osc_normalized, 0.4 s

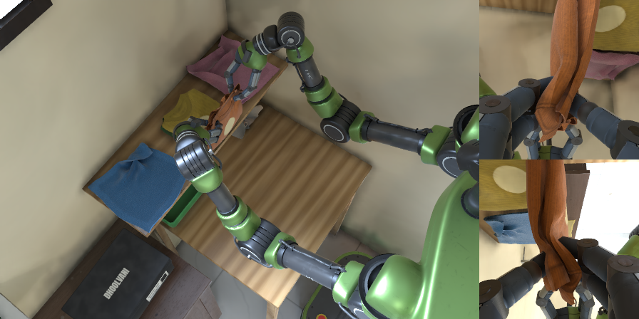R 689 -58 1330, 0 71 -71, -100 -5 -5, 1, tips 0 -10 145, 12 6 147, -12 10 148. L 683 65 1330, 7 -73 -68, 100 5 5, 1, tips 0 11 145, 12 -8 148, -12 -7 147. Base. Camera 189 541 2493, 29 -34 -90, -81 -58 -4

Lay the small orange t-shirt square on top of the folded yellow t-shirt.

[0.124, 0.008, -0.046, 0.005, 0.036, 0.002, 1.00, 0.000, 0.000, 0.000, 0.000, 0.000, 0.000, 0.000, 0.000, 0.000, 0.118, 0.008, -0.040, 0.007, 0.038, 0.000, 1.00, 0.000, 0.000, 0.000, 0.000, 0.000, 0.000, 0.000, 0.000, 0.000, 0.000, 0.000, 0.000]
